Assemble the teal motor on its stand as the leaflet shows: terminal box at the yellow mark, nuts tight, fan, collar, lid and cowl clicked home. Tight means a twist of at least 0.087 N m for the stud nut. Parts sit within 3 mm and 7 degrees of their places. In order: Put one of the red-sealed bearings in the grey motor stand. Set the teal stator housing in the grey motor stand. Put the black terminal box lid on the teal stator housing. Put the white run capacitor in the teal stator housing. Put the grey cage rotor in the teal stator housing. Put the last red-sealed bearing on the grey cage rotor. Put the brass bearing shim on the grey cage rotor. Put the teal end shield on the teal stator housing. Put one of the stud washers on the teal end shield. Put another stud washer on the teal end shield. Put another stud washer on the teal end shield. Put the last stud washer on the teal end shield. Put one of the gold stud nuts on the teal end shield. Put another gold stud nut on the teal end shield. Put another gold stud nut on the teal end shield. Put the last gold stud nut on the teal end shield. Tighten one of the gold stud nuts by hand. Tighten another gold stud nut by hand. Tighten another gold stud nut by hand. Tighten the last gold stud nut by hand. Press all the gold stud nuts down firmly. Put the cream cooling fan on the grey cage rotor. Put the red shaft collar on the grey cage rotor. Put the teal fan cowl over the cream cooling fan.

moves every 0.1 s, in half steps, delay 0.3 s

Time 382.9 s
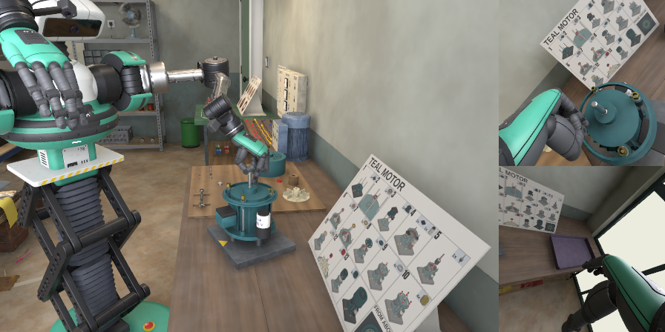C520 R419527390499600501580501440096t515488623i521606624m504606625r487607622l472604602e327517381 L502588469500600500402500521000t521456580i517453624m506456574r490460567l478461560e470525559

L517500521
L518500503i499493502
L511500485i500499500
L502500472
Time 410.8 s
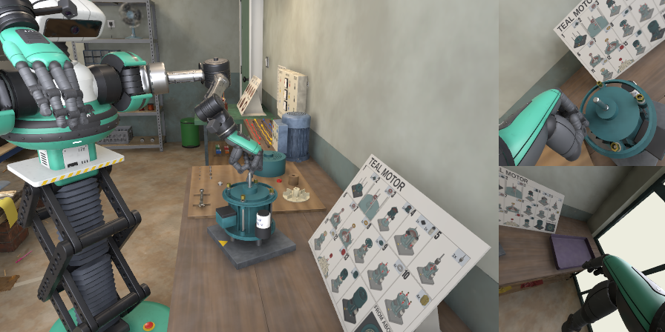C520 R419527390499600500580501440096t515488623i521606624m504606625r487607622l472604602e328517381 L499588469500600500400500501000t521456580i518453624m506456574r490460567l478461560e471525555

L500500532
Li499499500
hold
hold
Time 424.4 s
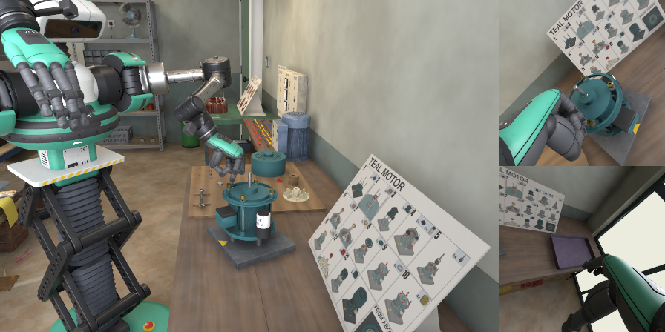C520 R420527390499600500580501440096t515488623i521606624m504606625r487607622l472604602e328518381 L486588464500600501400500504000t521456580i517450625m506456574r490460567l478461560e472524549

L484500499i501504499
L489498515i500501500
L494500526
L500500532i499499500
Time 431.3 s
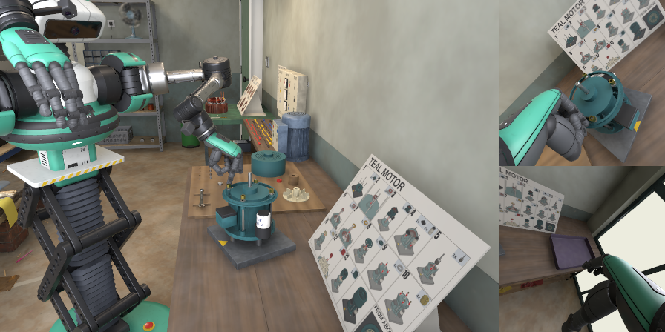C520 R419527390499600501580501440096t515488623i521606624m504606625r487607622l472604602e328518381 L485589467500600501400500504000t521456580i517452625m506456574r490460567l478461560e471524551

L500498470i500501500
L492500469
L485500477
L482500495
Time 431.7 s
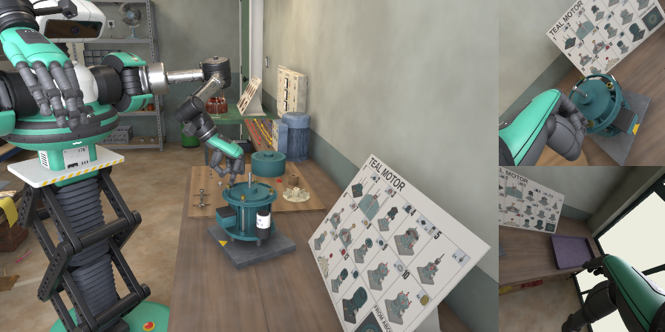C520 R419527390499600500580501440096t515488623i521606624m504606625r487607622l472604602e328518381 L486588464500600501400500504000t521456580i517450625m506456574r490460567l478461560e472524548

L485498515i500502499
L494500528
L502500534i500499500e498496532
L508500535e496492528
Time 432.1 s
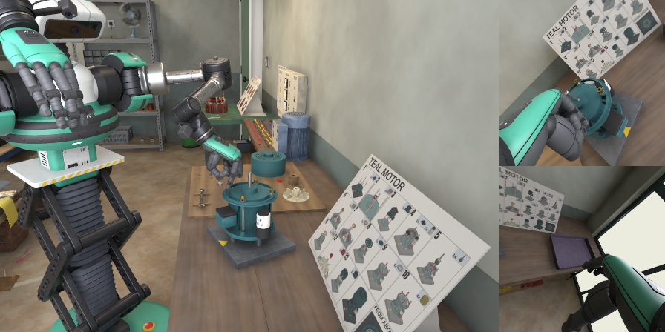C520 R419527390499600501580501440096t515488623i521606624m504606625r487607622l472604602e328518381 L484588459500600501400500504000t521456580i517452625m506456574r490460567l478461560e472524543

L513500523
L514500503
L511502487
L506498472
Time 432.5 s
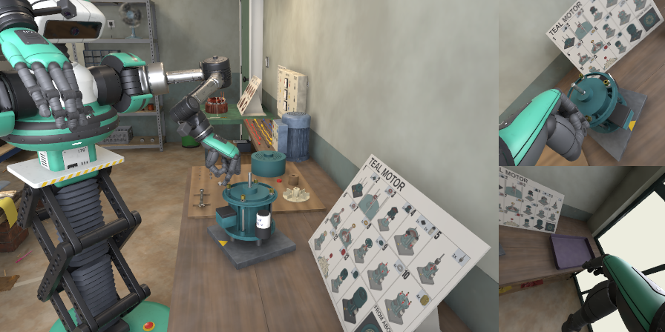C520 R419527390499600501580501440096t515488623i521606624m504606625r487607622l472604602e328518381 L484588465501600501400501504000t521456580i518454623m506456574r490460567l478461560e471524549

L500498468i499497501
L492498469i500498501
L485500479i501506499
L484500497i501507498
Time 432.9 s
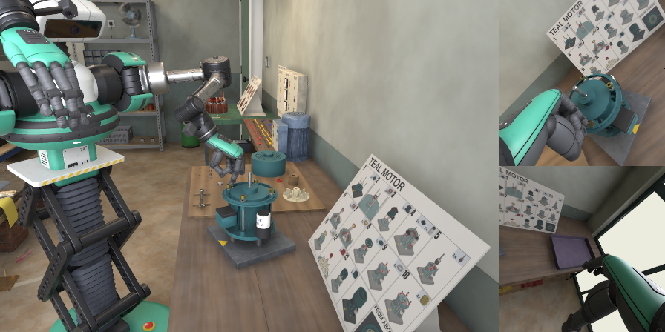C520 R420527390499600500580501440096t515488623i521606624m504606625r487607622l472604602e328517381 L486588464500600501400500504000t521456580i517449625m506456574r490460567l478461560e472524548

L487498513i501505499
L494500526i500501500
L502500534
L507500539
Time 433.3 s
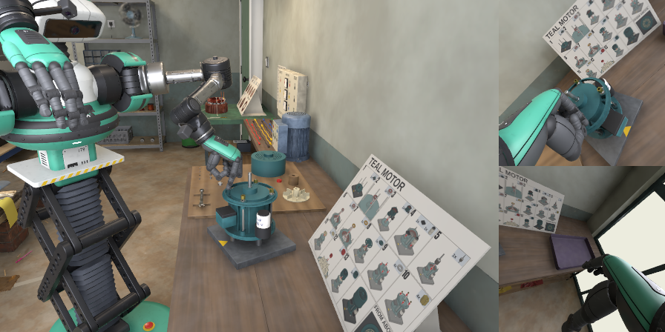C520 R419527390499600501580501440096t515488623i521606624m504606625r487607622l472604602e328517381 L484588459500600501400500504000t521456580i517451625m506456574r490460567l478461560e472524543

L514498529
L516500507i499495502
L513500485i500499500
L506500470
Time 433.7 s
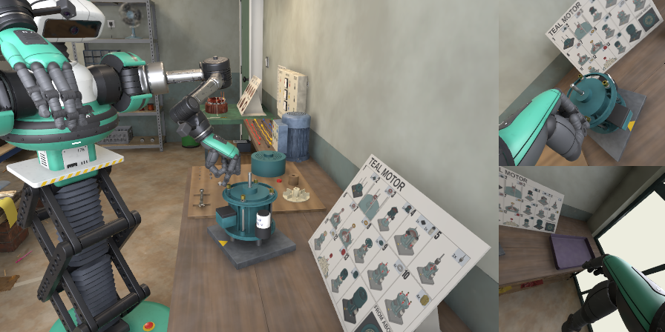C520 R419527390499600501580501440096t515488623i521606624m504606625r487607622l472604602e328517381 L483588464500600501400500504000t521456580i518456623m506456574r490460567l478461560e472524549

L500500468e502494468
L490498469i500499500e502494472
L481498477i500501500e501498478
L480498495e500498494
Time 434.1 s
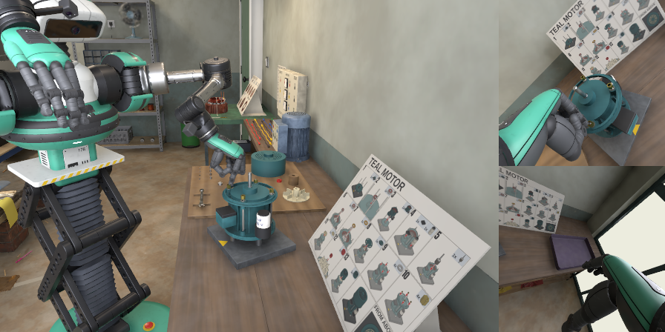C520 R420527390499600500580501440096t515488623i521606624m504606625r487607622l472604602e328517381 L487589464500600501400500504000t521456580i517451625m506456574r490460567l478461560e472524548

L487500515i500499500e499496512
L494500528
L502500532
L508500535i499497501
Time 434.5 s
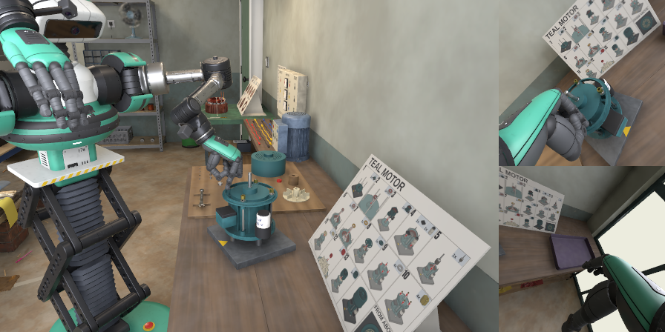C520 R419527390499600501580501440096t515488623i521606624m504606625r487607622l472604602e328517381 L484588459500600501400500504000t521456580i517452625m506456574r490460567l478461560e472524543

L514500525
L516500505i499495502
L511500485i500499501
L506498472
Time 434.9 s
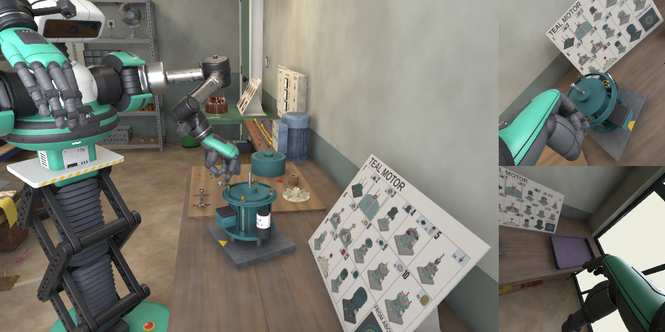C520 R419527390499600501580501440096t515488623i521606624m504606625r487607622l472604602e328517381 L484588465501600501400501504000t521456580i518455623m506456574r490460567l478461560e471524549

L500498470i500501500
L492498471i501504499
L485500479
L482500497i501505498
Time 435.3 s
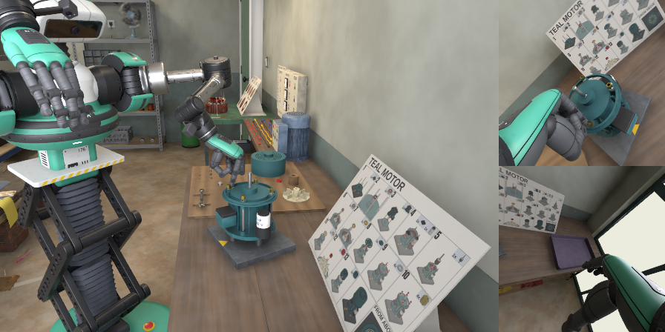C520 R420527390499600500580501440096t515488623i521606624m504606625r487607622l472604602e328517381 L486589463500600501400500504000t521456580i517449626m506456574r490460567l478461560e472524548

L487500513
L494500526i500499500
L500500532i500501500
L508500535i499499501
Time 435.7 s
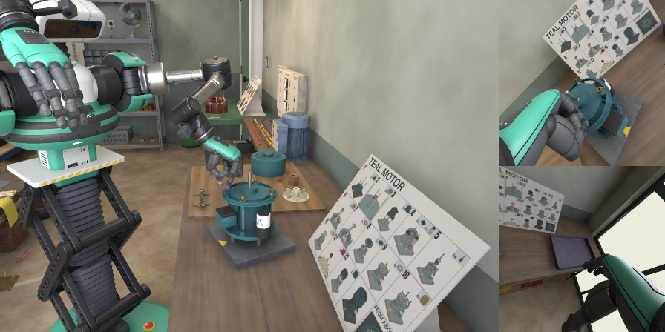C520 R419527390499600501580501440096t515488623i521606624m504606625r487607622l472604602e328517381 L484588459500600501400500504000t521456580i518453624m506456574r490460567l478461560e472524543

L512498525i499498501
L516500505i499496501
L513500485e501494486
L506500474e502492474
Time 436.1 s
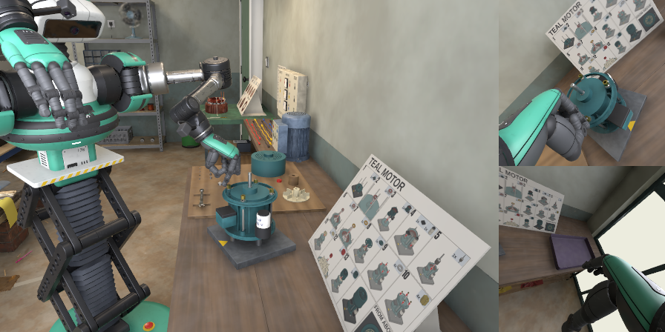C520 R419527390499600501580501440096t515488623i521606624m504606625r487607622l472604602e328517381 L484589465501600501400500504000t521456580i518456623m506456574r490460567l478461560e472524549

L500498470i500497501
L492498469i500497501
L485498477
L484498495i500501500
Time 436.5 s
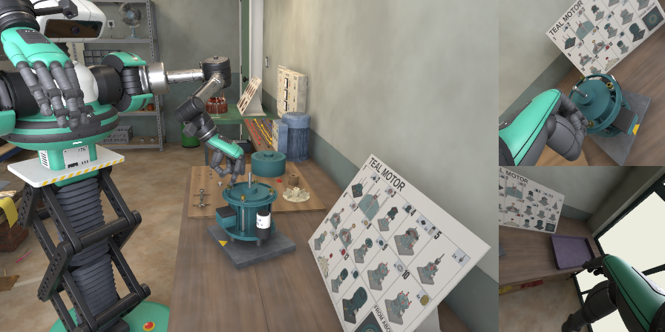C520 R420527390499600500580501440096t515488623i521606624m504606625r487607622l472604602e328517381 L487589464500600501400500504000t521456580i517450625m506456574r490460567l478461560e472524548

L487500513i500505499
L492500528
L500500534i500503499
L505500540i500504499
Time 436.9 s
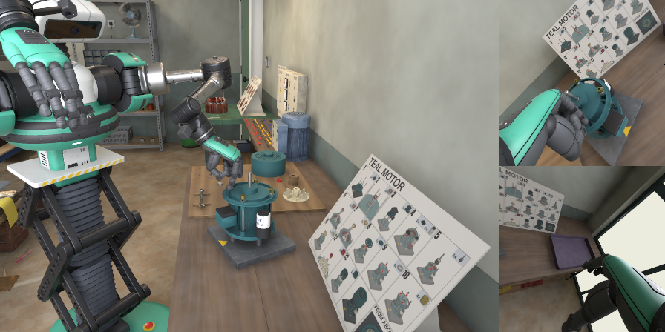C520 R419527390499600501580501440096t515488623i521606624m504606625r487607622l472604602e328518381 L484588459500600501400500504000t521456580i517447626m506456574r490460567l478461560e472524543

L511500543
L516502535i499504499
L497496512498500500500i498505498 B500500500
hold
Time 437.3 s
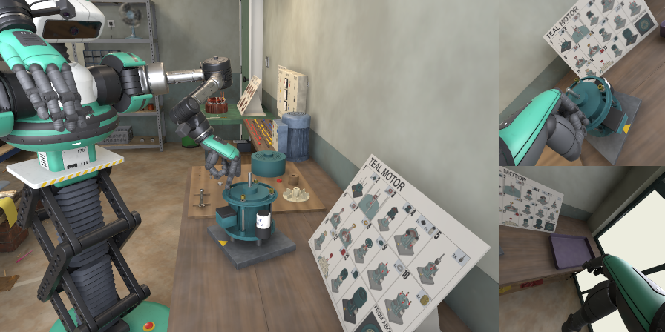C520 R419528388499600501580501440096t515488623i521606624m504606625r487607622l472604602e327518381 L484588460501600499400501506000t521456580i518449626m506456574r490460567l478461560e472524547

hold
Li499501500
Li499498501
L500498494i499499500
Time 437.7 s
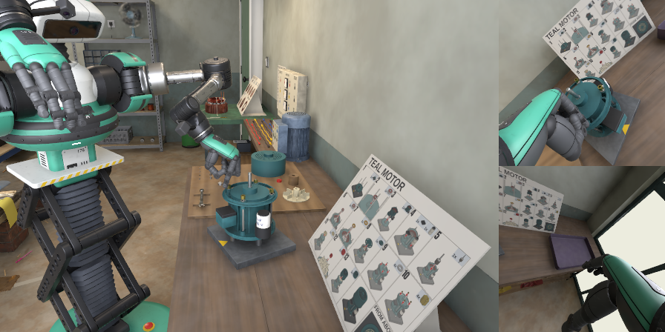C520 R419527389499600501580501440096t515488623i521606624m504606625r487607622l472604602e328518381 L483588461500600497400501507000t521456580i518456623m506456574r490460567l478461560e472525548

L500490496i499497501
L500484500i499499500
L500480504i499498501
L500482502
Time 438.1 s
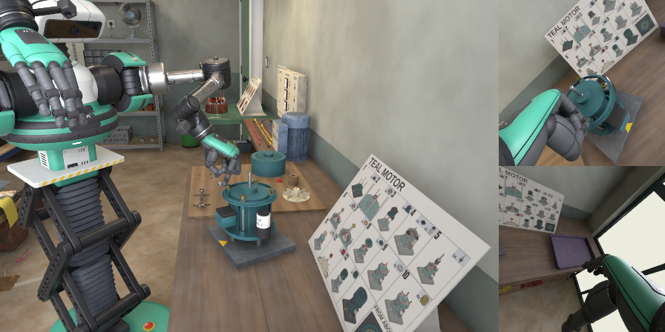C520 R419527390499600501580501440096t515488623i521606624m504606625r487607622l472604602e327518381 L483588462500600498400501506000t521456580i518456623m506456574r490460567l478461560e472524548

Li500498501
hold
Li500498501
hold
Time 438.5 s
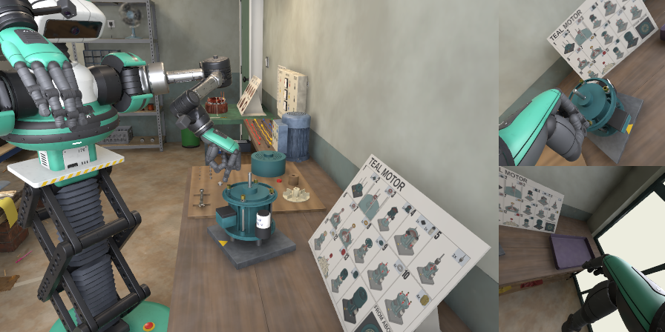C520 R419527390499600500580501440096t515488623i521606624m504606625r487607622l472604602e327518381 L483584462500600498400501506000t521456580i518455624m506456574r490460567l478461560e472523549

L500500504502498500500
L503502514
L507504522502498500500
L506508524504496500500
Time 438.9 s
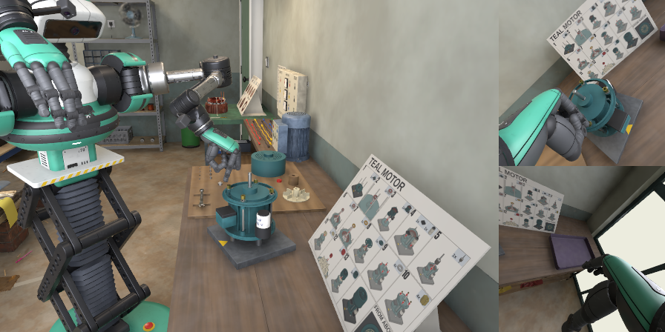C520 R419527389499600501580501440096t515488623i521606624m504606625r487607622l472604602e327518381 L483584462500600498400501507000t521456580i518453624m506456574r490460567l478461560e472523548

L505512520
L501518510
L500518502
Le500494498
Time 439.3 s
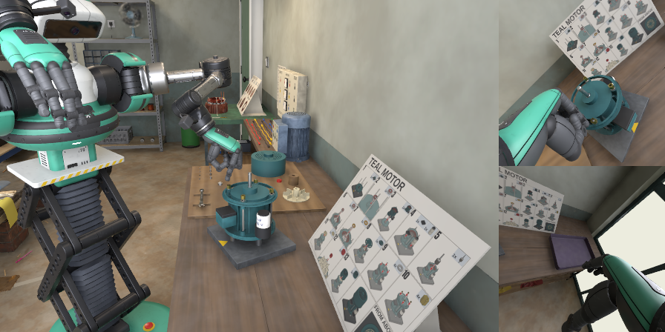C520 R419527390499600501580501440096t515488623i521606624m504606625r487607622l472604602e327518381 L484585466500600500400500504000t521456580i518453624m506456574r490460567l478461560e471524551

hold
L500498500
hold
L500496500
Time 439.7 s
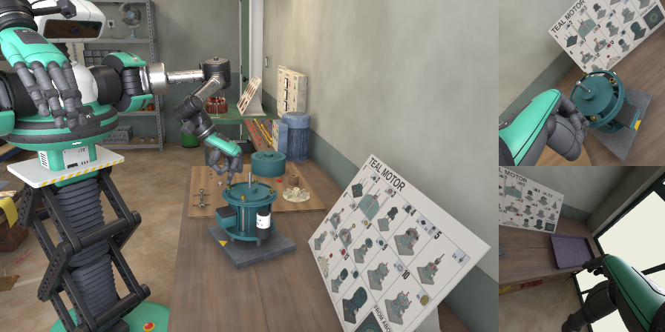C520 R419527390499600501580501440096t515488623i521606624m504606625r487607622l472604602e327518381 L485588467500600500400500504000t521456580i518453624m506456574r490460567l478461560e471524552

L500490500
L498486500500494500500
L494490496500480500500
L492494493500470500500
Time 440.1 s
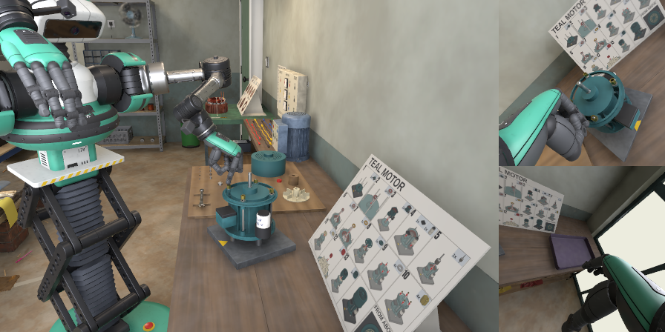C520 R419527390499600501580501440096t515488623i521606624m504606625r487607622l472604602e327517381 L485588467500600500400500504000t521456580i518453624m506456574r490460567l478461560e471524551

L492496493500466500500
L492496493500466500500
L491498491502466500500
L490498493502466500500
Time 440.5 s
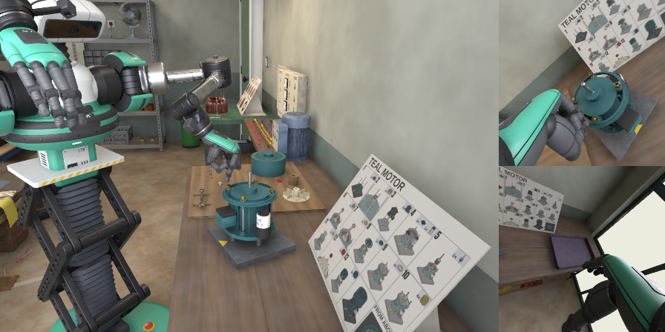C520 R419527390499600500580501440096t515488623i521606624m504606625r487607622l472604602e327517381 L484586466500600500401500488000t521456580i518453624m506456574r490460567l478461560e472523547

L490496493500466498500e499494462
L492496493500472498500e496486464
L496498496500484500500
hold
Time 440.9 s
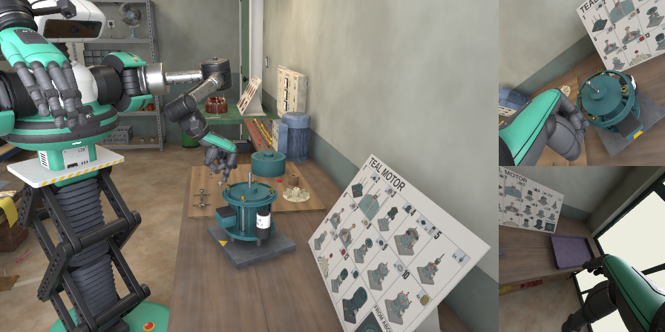C520 R419527390499600500580501440096t515488623i521606624m504606625r487607622l472604602e327517381 L482585465500600500407500462000t521456580i518453624m506456574r490460567l478461560e472524539

hold
L514500495
L527502488500502502500
L519510491
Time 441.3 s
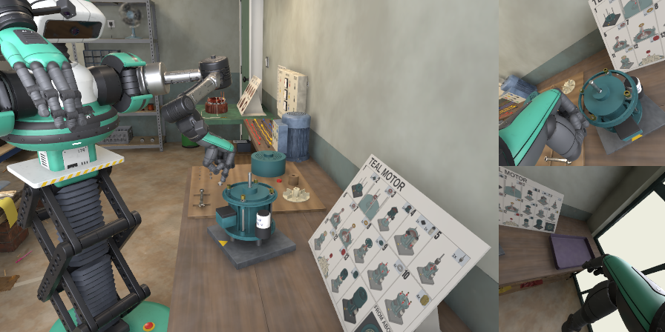C520 R419527389499600501580501440096t515488623i521606624m504606625r487607622l472604602e327518381 L481585464500600500412500453000t521456580i518453624m506456574r490460567l478461560e472523534

L506514496500502500500
L500510500
hold
Li499498501
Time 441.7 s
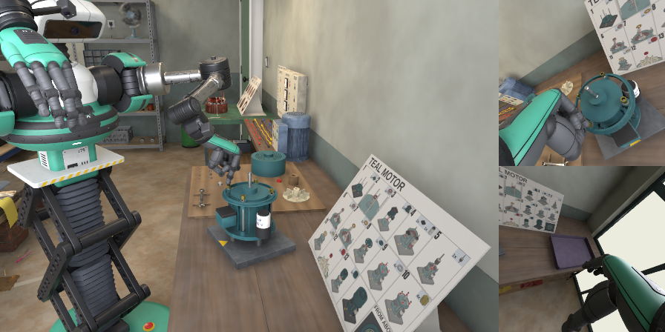C520 R419527389499600501580501440096t515488623i521606624m504606625r487607622l472604602e327518381 L485586462500600500411500454000t521456580i518453624m506456574r490460567l478461560e472523534

hold
L500506500i499497501
L500500498
L503496492i499498501
L509500485i499498501
